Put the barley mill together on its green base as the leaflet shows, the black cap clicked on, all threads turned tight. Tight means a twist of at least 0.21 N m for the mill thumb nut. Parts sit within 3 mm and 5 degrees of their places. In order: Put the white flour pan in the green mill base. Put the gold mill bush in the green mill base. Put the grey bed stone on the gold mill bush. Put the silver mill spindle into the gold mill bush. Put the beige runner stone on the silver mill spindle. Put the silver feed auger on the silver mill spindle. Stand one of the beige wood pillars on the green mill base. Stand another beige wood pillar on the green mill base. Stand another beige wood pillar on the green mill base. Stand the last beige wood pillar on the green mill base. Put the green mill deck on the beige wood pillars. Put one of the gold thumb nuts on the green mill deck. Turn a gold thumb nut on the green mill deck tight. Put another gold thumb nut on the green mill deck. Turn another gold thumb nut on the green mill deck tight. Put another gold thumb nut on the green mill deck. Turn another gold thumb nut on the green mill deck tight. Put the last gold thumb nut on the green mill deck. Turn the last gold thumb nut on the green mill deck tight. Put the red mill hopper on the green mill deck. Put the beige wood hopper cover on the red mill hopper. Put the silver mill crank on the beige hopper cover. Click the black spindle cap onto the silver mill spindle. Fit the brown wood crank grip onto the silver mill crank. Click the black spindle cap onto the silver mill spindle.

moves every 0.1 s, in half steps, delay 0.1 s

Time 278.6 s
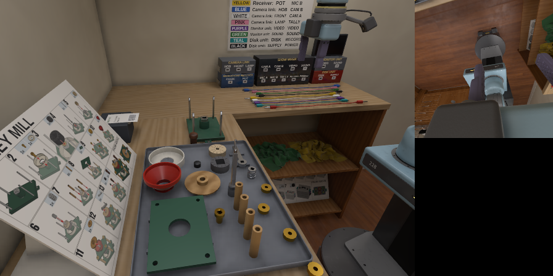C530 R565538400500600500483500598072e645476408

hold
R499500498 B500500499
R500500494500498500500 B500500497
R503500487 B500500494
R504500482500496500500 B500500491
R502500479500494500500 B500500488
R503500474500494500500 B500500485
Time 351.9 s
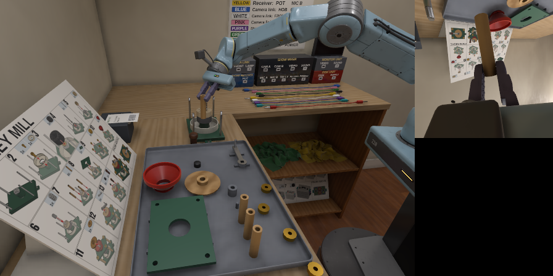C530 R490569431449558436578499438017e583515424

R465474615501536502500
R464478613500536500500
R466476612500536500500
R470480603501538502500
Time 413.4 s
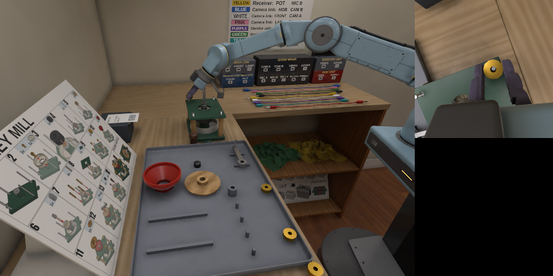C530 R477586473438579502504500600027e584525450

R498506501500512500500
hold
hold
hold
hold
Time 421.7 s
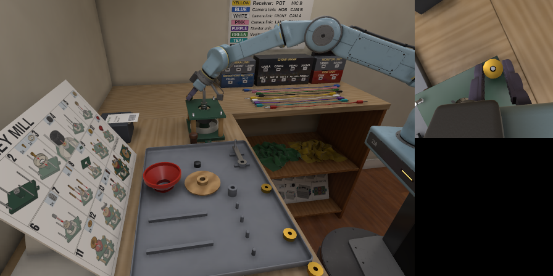C530 R477587474438578506509500600031e584524448

hold
R502500499499486498500
R505500493499462498500
R507500496500444500500
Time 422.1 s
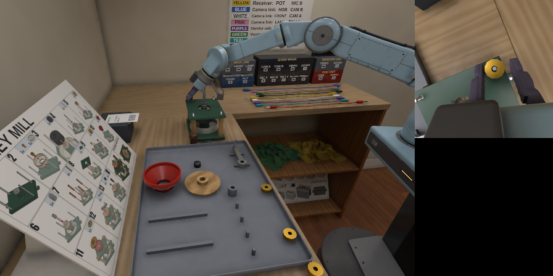C530 R478587473439579501501500600037e584525449

R507498501498436501500
R506500503498450501487
R505500504498476501500
R502498499
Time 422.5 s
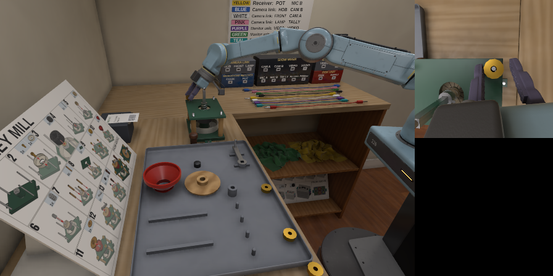C530 R479587473443579477464501593034e585534460

hold
R499500498500500500500
hold
R497500499500514500494
R496500500500540500500
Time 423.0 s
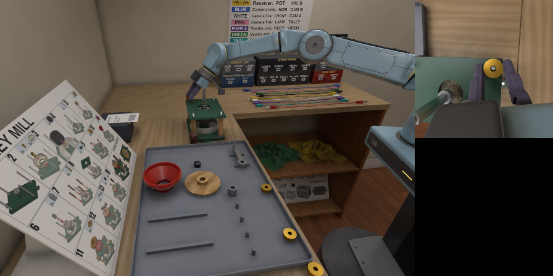C530 R479587473443579477463500593027e585536460

R493502499500558500500
R491502500500562500500
R494502501500548500510
R497500502500526500509
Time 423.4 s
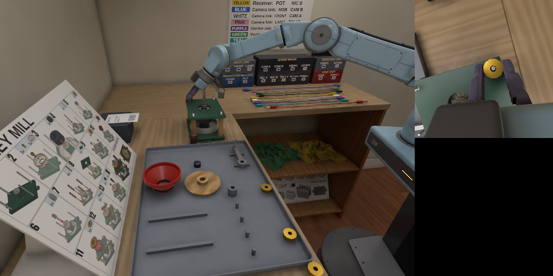C530 R478587473438578496493500600027e585526452

hold
hold
R503500498500484500500
R506502494500460500500
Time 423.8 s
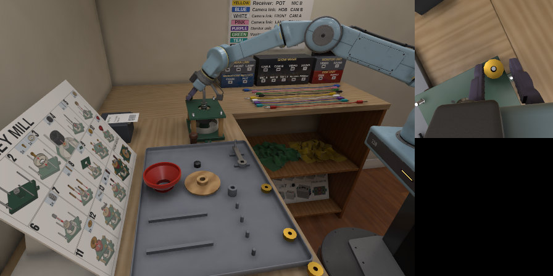C530 R477587473438579506510500599036e584524448

R507502496500444500500
R506500499500436500500
R506498503500448500488
R505500504500474500500
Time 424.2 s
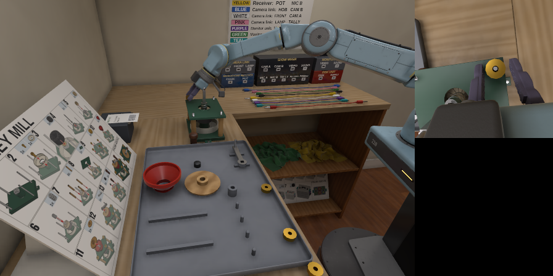C530 R478587473440579484474500597036e586531459

hold
hold
R499500498498514501495
R495500498498540501500
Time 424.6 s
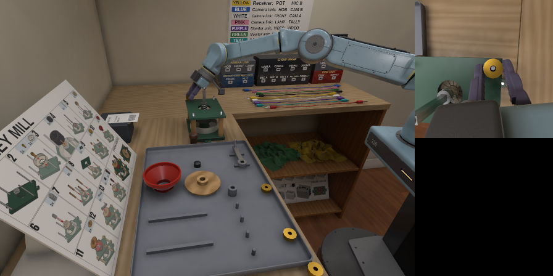C530 R479587473443579477463500593026e585535460

R493500499500558500500
R493502499499562498500
R493500499500548500511
R497500499500524500500
